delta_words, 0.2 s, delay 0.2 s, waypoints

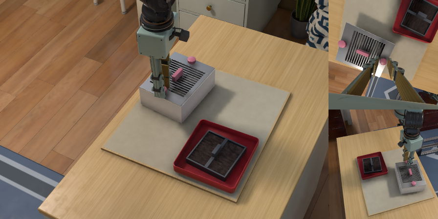R -57 1081 1121, 0 100 0, -32 0 -95, 35. Camera 2001, -3 73 69, 100 5 0

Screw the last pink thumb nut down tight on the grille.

R right 0 ccw 21
